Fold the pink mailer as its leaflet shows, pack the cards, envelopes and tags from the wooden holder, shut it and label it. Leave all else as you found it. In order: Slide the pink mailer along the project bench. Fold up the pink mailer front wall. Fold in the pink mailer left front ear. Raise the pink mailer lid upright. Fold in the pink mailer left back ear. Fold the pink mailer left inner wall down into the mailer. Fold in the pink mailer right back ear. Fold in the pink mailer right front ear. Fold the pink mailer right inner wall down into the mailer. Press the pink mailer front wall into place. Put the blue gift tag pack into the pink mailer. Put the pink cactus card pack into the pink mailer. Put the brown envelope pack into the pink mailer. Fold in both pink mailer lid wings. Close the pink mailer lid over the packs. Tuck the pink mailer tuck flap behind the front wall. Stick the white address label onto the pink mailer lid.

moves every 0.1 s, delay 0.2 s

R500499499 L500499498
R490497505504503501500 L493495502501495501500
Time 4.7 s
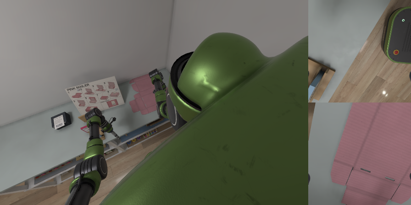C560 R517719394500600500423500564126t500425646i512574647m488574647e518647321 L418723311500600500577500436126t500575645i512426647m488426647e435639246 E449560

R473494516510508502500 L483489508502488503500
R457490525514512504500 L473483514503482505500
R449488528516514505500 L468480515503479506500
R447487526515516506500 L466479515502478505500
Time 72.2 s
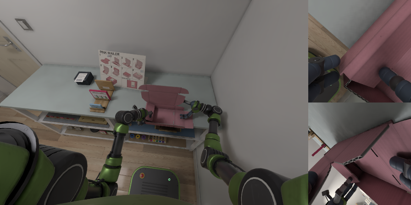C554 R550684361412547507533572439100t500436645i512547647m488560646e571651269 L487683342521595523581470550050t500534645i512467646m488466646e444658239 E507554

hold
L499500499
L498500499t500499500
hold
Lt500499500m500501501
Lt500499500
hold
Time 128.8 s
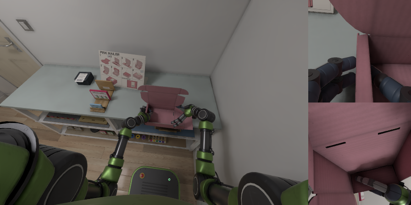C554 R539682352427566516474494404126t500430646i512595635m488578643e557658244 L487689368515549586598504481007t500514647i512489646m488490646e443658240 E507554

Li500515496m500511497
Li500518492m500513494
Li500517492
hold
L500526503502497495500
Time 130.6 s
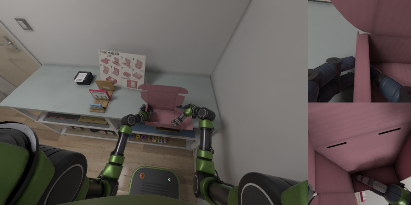C554 R539683351426566513473489404126t500431647i512595635m488578643e557658244 L487690367514558580598502482008t500513647i512488646m488488646e444658240 E507554

R501502501t500510502 L500501503
R501502504t500509501 L500501505i500505500m500504500
R502502506 L500501507i500509500m500507500
R502501507 L500501508i500512500m500510500
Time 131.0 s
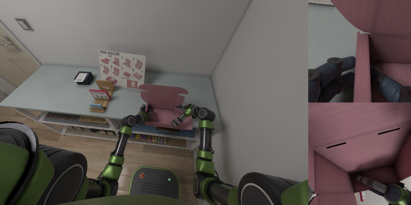C554 R539683351426566514473490404126t500430646i512595635m488578643e557658244 L487690367514557581598502482007t500513647i512488646m488489646e444658241 E507554

R502501507 L500501508i500513498m500513498
R502501506 L500501508i500517495m500515496
R501501504 Li500518492m500516493
hold
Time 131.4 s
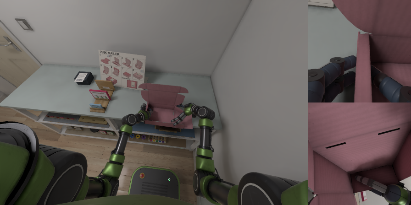C554 R539683354426566513473489404126t500430645i512595635m488578643e558658246 L487690369514556581598502482007t500514647i512489649m488490649e445658243 E507554

hold
hold
L500503500504500500500
L500505501505501500500
L500507501506501500500
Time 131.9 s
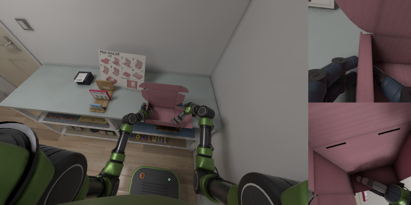C554 R540683355426566513473489404126t500430645i512595635m488578643e558658247 L487690371513556582598502483007t500516648i512491649m488492648e445658244 E507554

L500509501506500499500
L500511501508500499500
L500513502
L500513502509501499500
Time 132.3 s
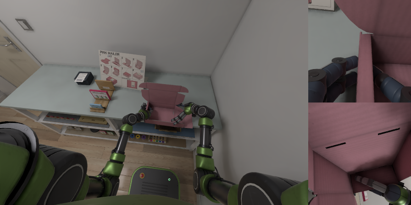C554 R540683355426566513473489404126t500430645i512595635m488578643e558658248 L487690371513555583598503483007t500516648i512492649m488492648e445659244 E507554

hold
hold
hold
hold
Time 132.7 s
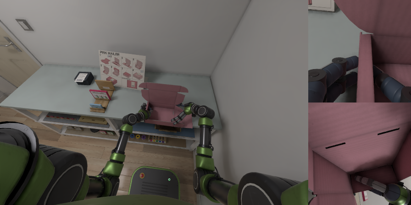C554 R539683356426566513473489404126t500430645i512594635m488578643e558658249 L487690372513554583598505482007t500516648i512492649m488493648e445659245 E507554

hold
hold
hold
hold
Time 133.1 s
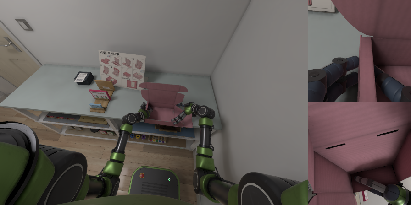C554 R540683355426566514473489404126t500429645i512592637m488578643e558658248 L487690372514554583598504482007t500517648i512493648m488494648e445659245 E507554

hold
hold
hold
L505510499506496502500
